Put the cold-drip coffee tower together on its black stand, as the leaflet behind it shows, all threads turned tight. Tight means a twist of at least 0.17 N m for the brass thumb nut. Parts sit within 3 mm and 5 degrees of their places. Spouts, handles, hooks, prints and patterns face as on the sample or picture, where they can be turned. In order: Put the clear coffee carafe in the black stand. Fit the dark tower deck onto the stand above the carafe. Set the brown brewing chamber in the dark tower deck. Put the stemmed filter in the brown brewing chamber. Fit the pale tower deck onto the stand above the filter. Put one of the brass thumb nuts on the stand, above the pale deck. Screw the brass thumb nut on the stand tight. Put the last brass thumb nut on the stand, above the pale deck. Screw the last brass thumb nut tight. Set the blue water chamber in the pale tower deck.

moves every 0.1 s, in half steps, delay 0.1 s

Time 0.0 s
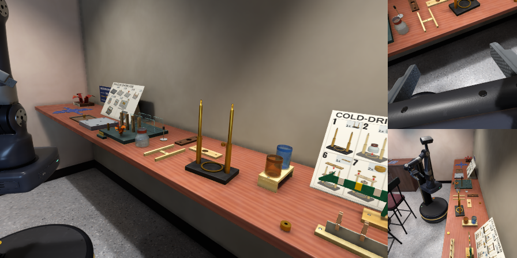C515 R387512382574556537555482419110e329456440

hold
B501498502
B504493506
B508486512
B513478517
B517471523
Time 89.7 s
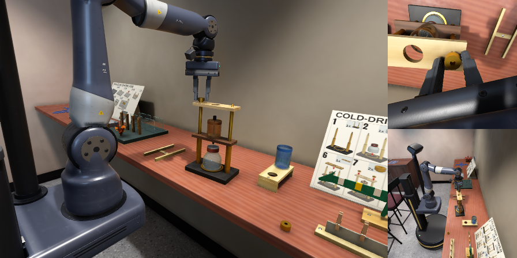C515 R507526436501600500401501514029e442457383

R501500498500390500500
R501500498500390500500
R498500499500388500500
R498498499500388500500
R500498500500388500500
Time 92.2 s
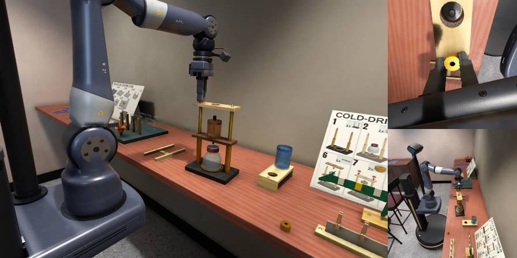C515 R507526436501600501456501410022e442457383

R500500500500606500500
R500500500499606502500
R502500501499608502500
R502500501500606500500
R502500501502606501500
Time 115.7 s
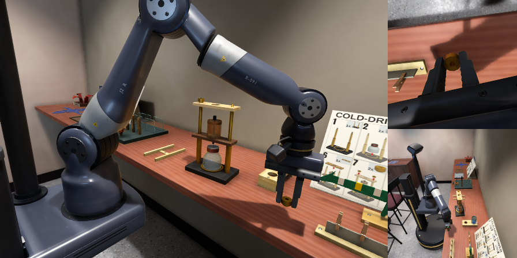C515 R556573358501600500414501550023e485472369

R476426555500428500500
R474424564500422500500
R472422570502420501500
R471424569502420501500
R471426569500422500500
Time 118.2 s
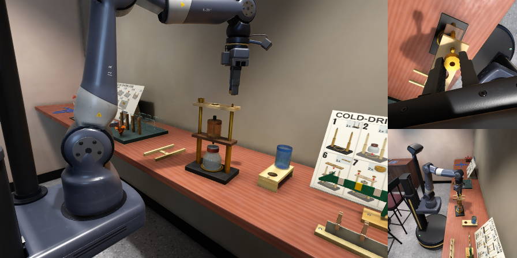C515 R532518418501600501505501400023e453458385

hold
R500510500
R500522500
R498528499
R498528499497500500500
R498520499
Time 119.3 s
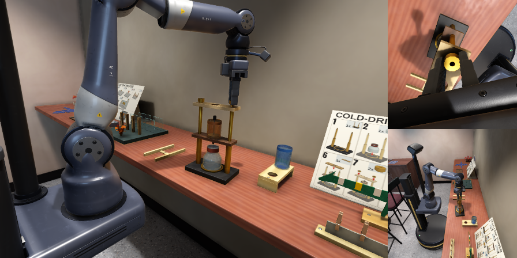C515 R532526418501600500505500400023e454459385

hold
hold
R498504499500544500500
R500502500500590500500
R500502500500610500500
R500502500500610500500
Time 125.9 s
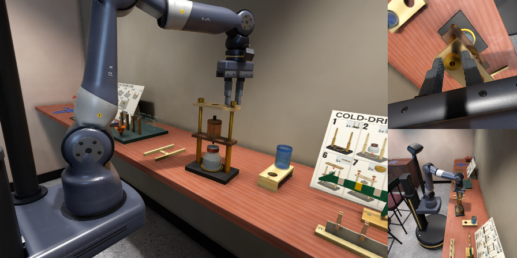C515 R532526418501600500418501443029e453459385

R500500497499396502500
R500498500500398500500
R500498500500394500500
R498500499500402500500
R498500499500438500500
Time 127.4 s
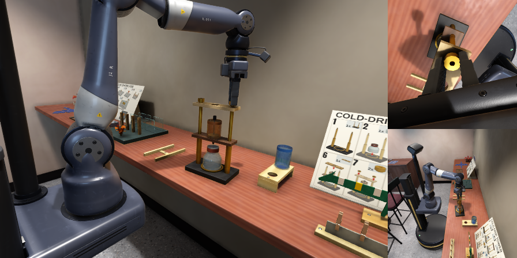C515 R532526418501600500494500400023e454459386

R500498500501610498500
R500498500500612500500
R500498500500612500500
R500500500501612498500
R498500499500612500500
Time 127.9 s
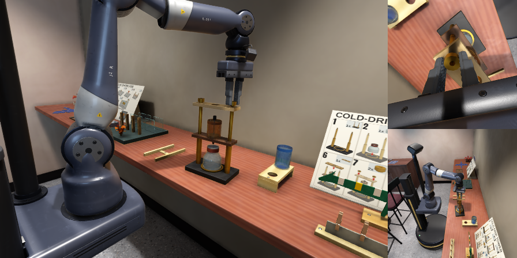C515 R532526418501600500411501454023e454459386

R498500499500614500500
R498500499501610498500
R498500499500610500500
R498500499500612500500
R498500499500614500500
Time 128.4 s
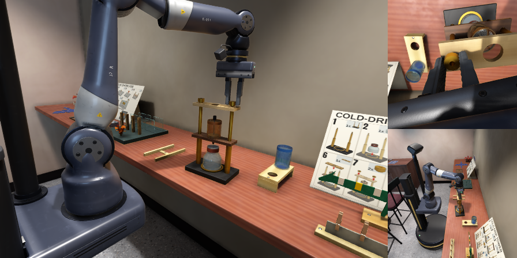C515 R532526418501600500416501554023e454459386

R498500499500612500500
R498500499500610500500
R498500499500612500500
R498500499500612500500
R498500499500612500500
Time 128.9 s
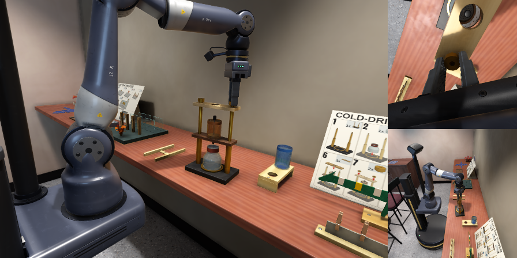C515 R532526418501600499505501600023e454459386

R498500499500612500500
R498500499501614498500
R498500499501612498500
R498500499500612500500
R500500500500612500500
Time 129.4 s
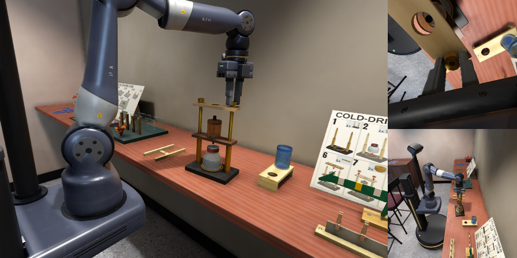C515 R532526418501600500589500546023e454459386

R500500500500612500500
R500500500501612498500
R500500500501604498500
R500500500500566500500
R500500500500524500500
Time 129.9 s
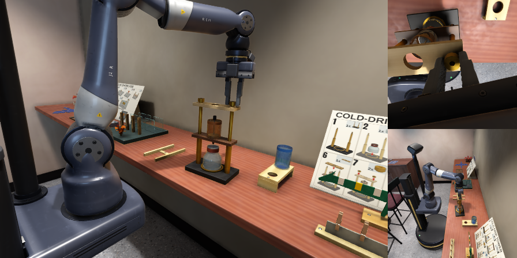C515 R532526418501600500587499452023e454459386

hold
hold
R500500500500546500500
R500500500500586500500
R500500500500564500500
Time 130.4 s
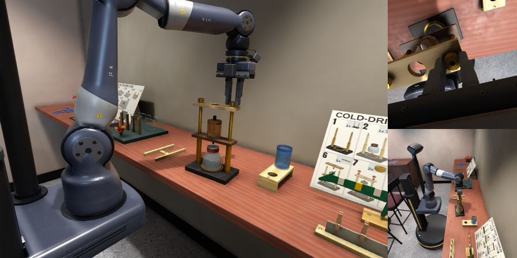C515 R532526418501600500571499429023e454459386

hold
hold
hold
R500500500500500500510
R500500500500500500507
hold
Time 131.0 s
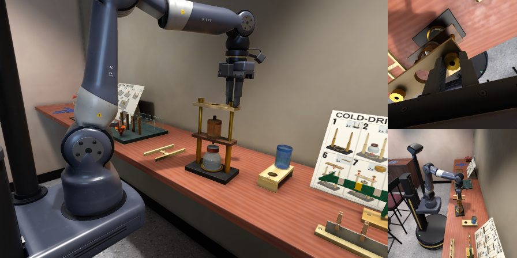C515 R532526418501600500556499417026e454459386

hold
R498498499500474500500
R498498499500430500500
R498498499500400500500
R500500500500390500500
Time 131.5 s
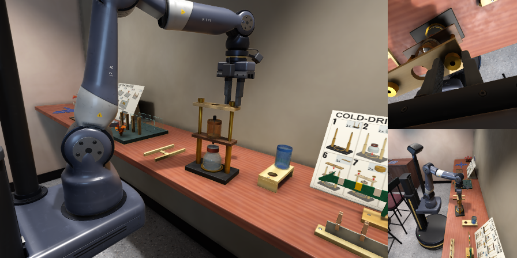C515 R532526418501600500575499433030e454459386

R500500500500388500500
R501500498500390500500
R500498497500388500500
R498498499500388500500
R498500499500388500500
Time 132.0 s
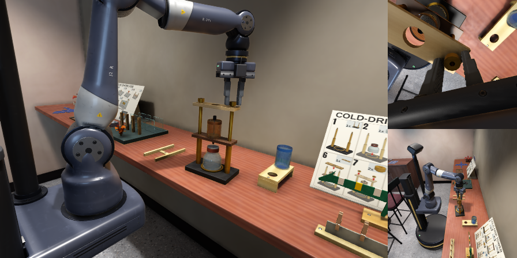C515 R532526418501600499595499531030e454459386

R500500500500388500500
R500500500500388500500
R500500500500388500500
R498500499500388500500
R500498497500390500500
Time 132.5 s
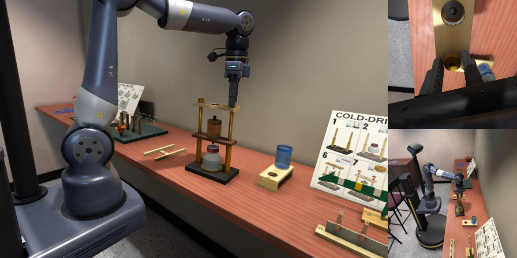C515 R532526418501600500521500598030e454459386

R501498498500390500500
R500500500498388499500
R500500500498388499500
R498498499499388502500
R498498499499388502500
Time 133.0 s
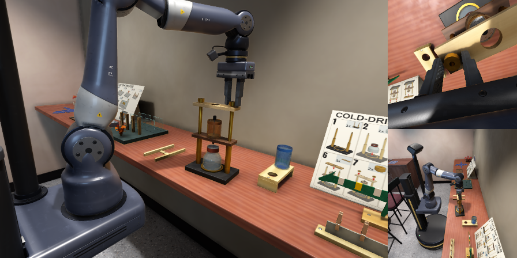C515 R532526418502600500426501567030e453459385

R500500500500386500500
R500500500500388500500
R500500500500390500500
R498500499500390500500
R498500499500388500500
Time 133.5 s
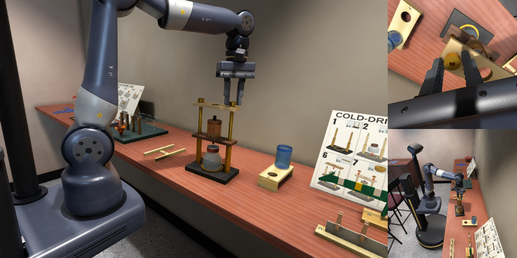C515 R532526418501600500405501470030e454459386

R501498498500386500500
R501498498500388500500
R498500499500390500500
R498500499500388500500
R500500500500412500500
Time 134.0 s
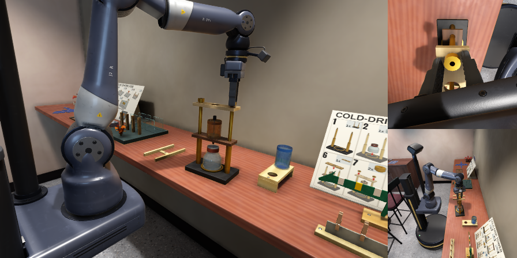C515 R532526418501600500478500402030e454459386

R500498500500456500500
hold
hold
R498500499500502500492
hold
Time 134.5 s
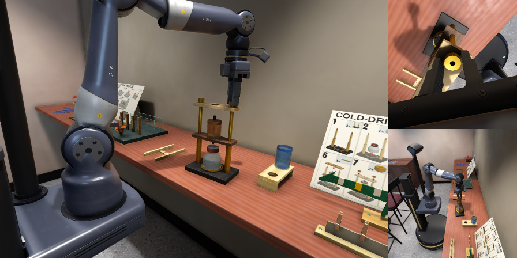C515 R532526418501600500519500402030e454459386

R500500500500500500492
R500500500
hold
R500500500501500498492
R500500500501526498500
R500500500500570500500
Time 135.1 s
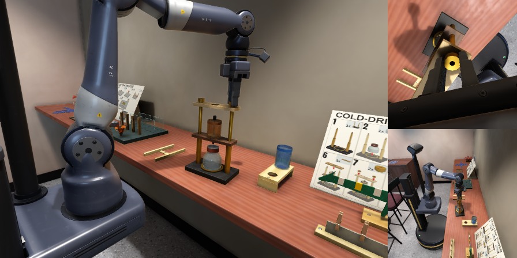C515 R532526418501600500518500402022e454459386

R500500500500600500500
R500500500500610500500
R500500500500612500500
R500500500500612500500
R500500500501610498500
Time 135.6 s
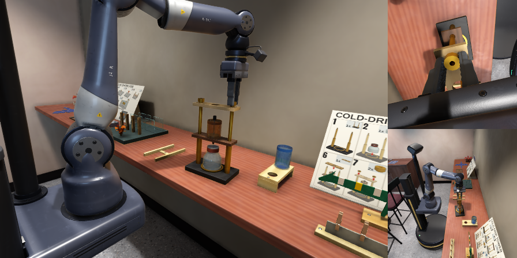C515 R532526418501600500437500422022e454459386

R500500500501612498500
R498500499500614500500
R498500499502612501500
R498500499501612498500
R498500499500610500500
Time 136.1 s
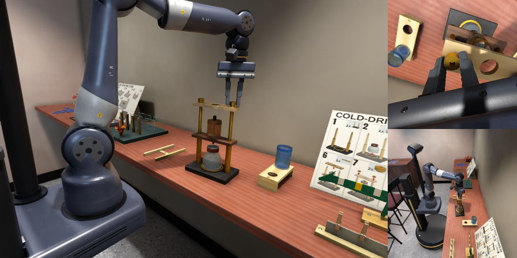C515 R532526418501600500401501516022e454459386

R498500499500612500500
R498500499500614500500
R498500499500612500500
R498500499501612498500
R498500499501612498500
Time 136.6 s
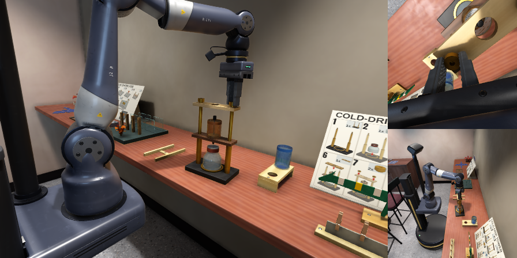C515 R532526418501600499464501593022e454459386

R498500499500612500500
R498500499502612501500
R498500499502612501500
R498500499500612500500
R498500499500612500500
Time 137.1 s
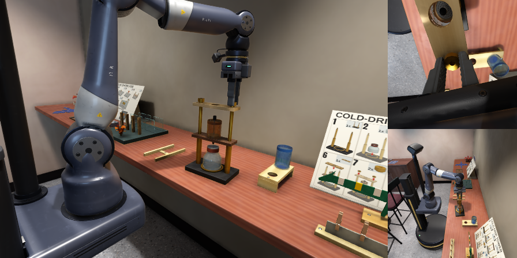C515 R532526418501600499562500578022e454459386

R498500499500612500500
R500500500501612498500
R500500500501612498500
R500500500500612500500
R500500500500610500500
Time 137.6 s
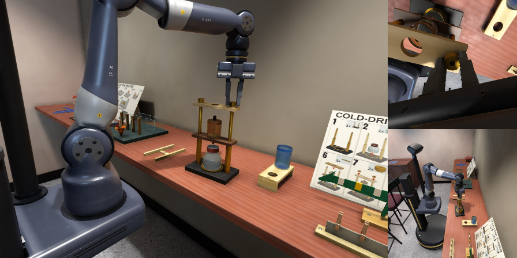C515 R532526418501600500599499484022e454459386

R500500500501610498500
R500500500501586498500
R500500500500544500500
hold
hold
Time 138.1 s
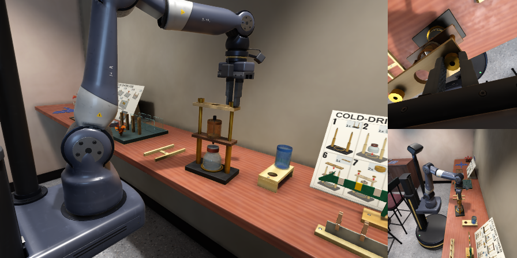C515 R532526418501600500557499418022e454459386

R498500499500500500510
R498500499500500500508
hold
hold
R500498500500492500500
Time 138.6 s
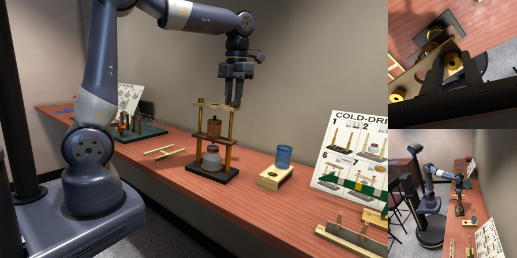C515 R532527418501600500556499417030e453459386

R500500500500456500500
R500500500500416500500
R500500500500396500500
R498498499500392500500
R498498499500392500500
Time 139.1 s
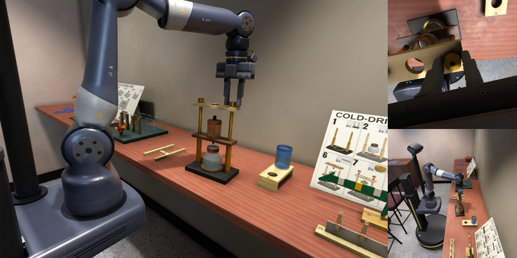C515 R532527418501600500590499456030e454459386

R500500497500394500500
R501500498500394500500
R500500500500394500500
R500498500500394500500
R498498499500392500500
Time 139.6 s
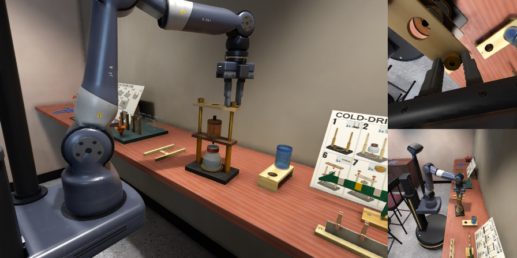C515 R532527418501600500586499551030e454459386

R498500499498394499500
R500500500498394499500
R500500500499394502500
R500500497499394502500
R500500497500392500500
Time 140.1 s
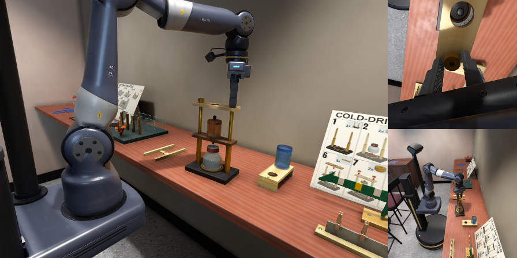C515 R532526418501600499503501600030e454459386

R500498500500392500500
R500498500500394500500
R500500500500394500500
R498500499500392500500
R498500499500392500500
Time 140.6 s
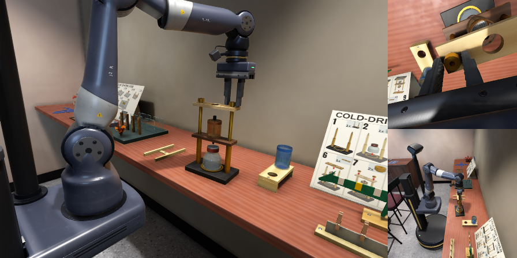C515 R532526418501600500418501557030e454459386

R500498500500394500500
R500498500500394500500
R500500500498392499500
R498500499498394499500
R498500499500396500500
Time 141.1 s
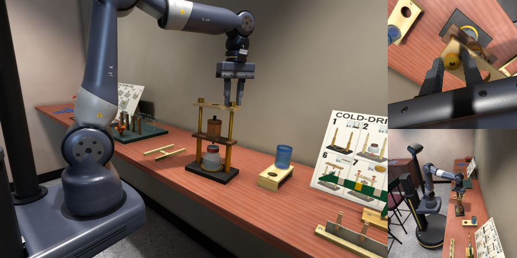C515 R532526418501600500408501461030e454459386

R500498497500394500500
R501498498500392500500
R500500500500400500500
R500500500500438500500
R498500499500476500500
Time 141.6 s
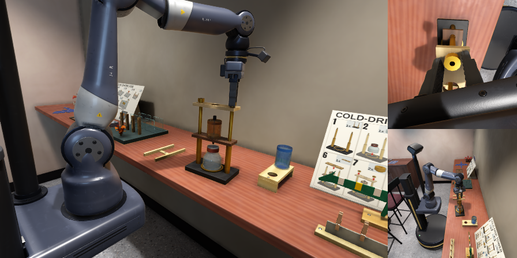C515 R532526418501600500479500402030e454459386

hold
R500498500500500500492
R500498500
hold
R500500500500500500492
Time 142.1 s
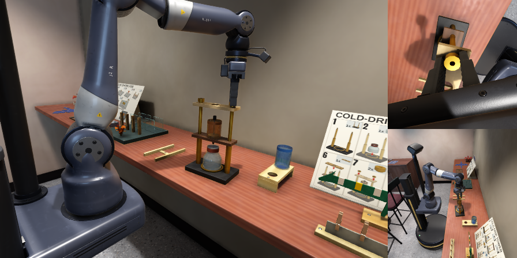C515 R532526418501600500490500401023e454459386

hold
R500500500500500500492
R500500500500508500500
R500500500500546500500
R500500500500588500500
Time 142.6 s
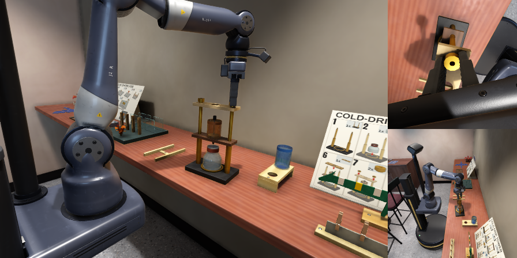C515 R532526418501600500488500401022e454459386

R498500499500608500500
R498500499500610500500
R500500500500610500500
R500500500500610500500
R500500500500610500500
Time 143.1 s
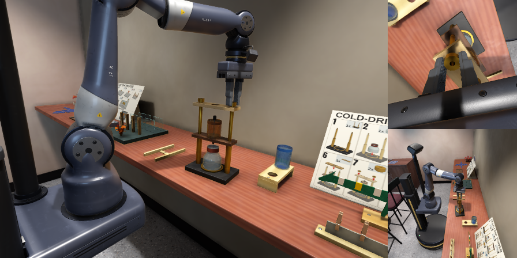C515 R532526418501600500413501451022e454459386

R498500499501610498500
R498500499501612498500
R498500499500612500500
R498500499500610500500
R498500499500610500500
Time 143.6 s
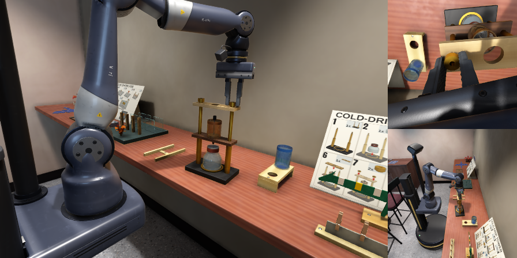C515 R532526418501600499413501550022e454459386

R498500499500610500500
R498500499500610500500
R498500499501612498500
R498500499501612498500
R498498499502610501500
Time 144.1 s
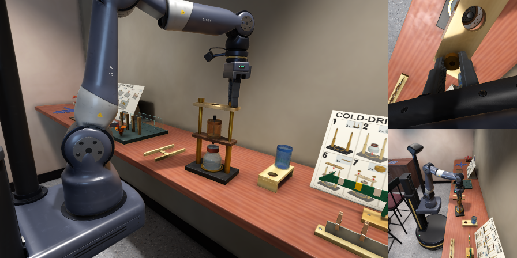C515 R532527418501600499498501600022e454459386

R498498499502608501500
R500498500500612500500
R500498500500610500500
R500498500501612498500
R498498499501614498500
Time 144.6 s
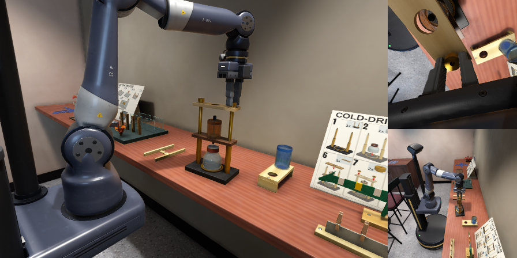C515 R532527418500600499584500553022e454459386

R498498499500614500500
R498500499500606500500
R498500499500566500500
R498500499500526500500
hold
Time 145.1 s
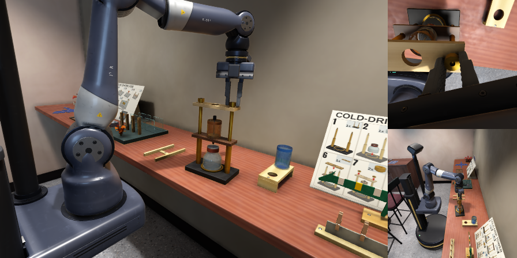C515 R532526418501600500595499467022e454459386

hold
R498500499500530500490
R498500499500554500500
R498500499500542500500
hold
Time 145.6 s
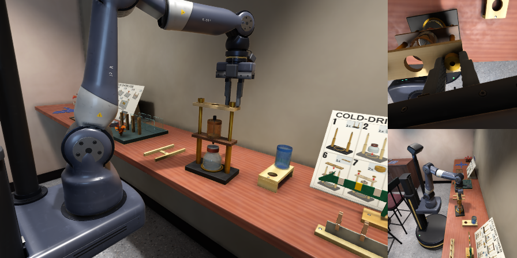C515 R532527418501600500585499448023e454459386

hold
R498498499500502500500
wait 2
R498498499500502500512
hold
R500500500
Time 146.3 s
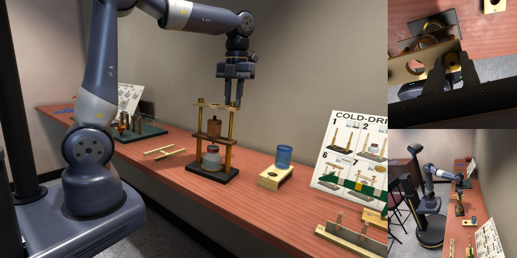C515 R532526418501600500582499442029e454459386

hold
hold
hold
R498486499
R498472499
R501456498500498500500
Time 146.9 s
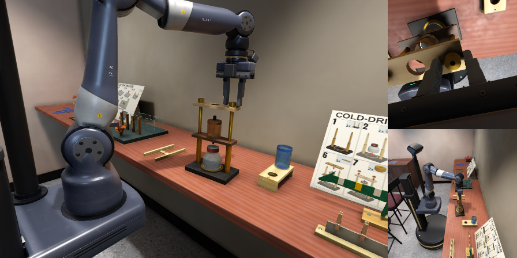C515 R532526418501600500581499442035e453459386

R501446498499492502500
R502452494498484503500
R503466490495476503500
R507478485492462504500
R509484479489448504500
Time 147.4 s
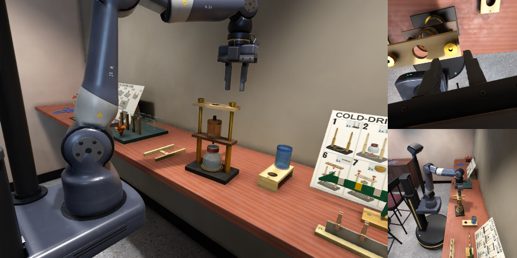C515 R532514417499600498587499451035e454459386

R515496471486436504500
R520506465483428502500
R524516460482422501500
R525522459481422498537
R530528460484424495500
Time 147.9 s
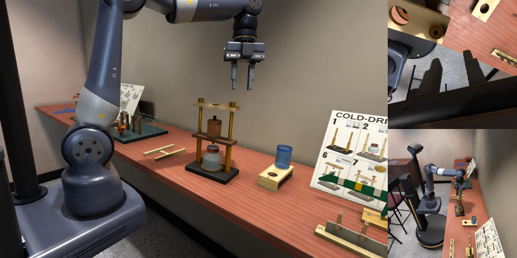C515 R537514409502599484599499510035e457460387

R533534462485422493500
R536540465485422490500
R538546469484422488500
R537550470488422486500
R537552473491422485500
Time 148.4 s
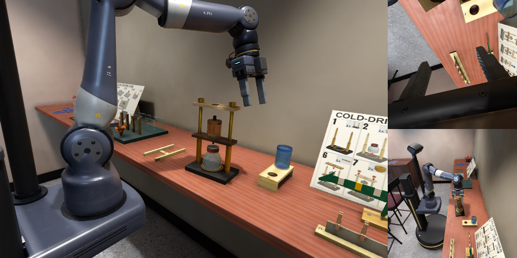C515 R546524399524594478568500574072e453458384

R542554482494422482500
R545558498495422481500
R548562523498424480500
R551562548501428483500
R553558565502434484500
